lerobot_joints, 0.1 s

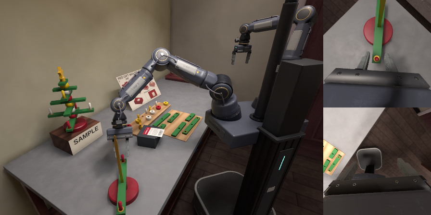R joints -10 11 9 97 -21 79 24, 407 -180 376, 0 0 -100, 0 -100 0, 110. L joints 59 49 -54 74 15 47 -102, -27 733 116, -47 5 -88, 11 99 0, 40. Torso joints 576. Base. Camera -653 719 656, 86 -24 -45, -28 -96 -1
{"right_j1.pos": -9.7, "right_j2.pos": 11.5, "right_j3.pos": 8.6, "right_j4.pos": 97.4, "right_j5.pos": -21.2, "right_j6.pos": 78.6, "right_j7.pos": 23.8, "right_grip.pos": 100, "left_j1.pos": 59.0, "left_j2.pos": 48.9, "left_j3.pos": -54.0, "left_j4.pos": 73.9, "left_j5.pos": 14.7, "left_j6.pos": 46.7, "left_j7.pos": -101.6, "left_grip.pos": 36, "t1.pos": 575.7, "forward.pos": 0.0, "left.pos": 0.0, "turn_left.pos": 0.0}

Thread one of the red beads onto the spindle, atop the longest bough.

{"right_j1.pos": -9.7, "right_j2.pos": 11.5, "right_j3.pos": 8.6, "right_j4.pos": 97.4, "right_j5.pos": -21.1, "right_j6.pos": 78.6, "right_j7.pos": 23.8, "right_grip.pos": 100, "left_j1.pos": 52.2, "left_j2.pos": 48.5, "left_j3.pos": -57.0, "left_j4.pos": 75.6, "left_j5.pos": 13.0, "left_j6.pos": 47.8, "left_j7.pos": -98.3, "left_grip.pos": 48, "t1.pos": 575.6, "forward.pos": -0.1, "left.pos": 0.1, "turn_left.pos": 0.0}
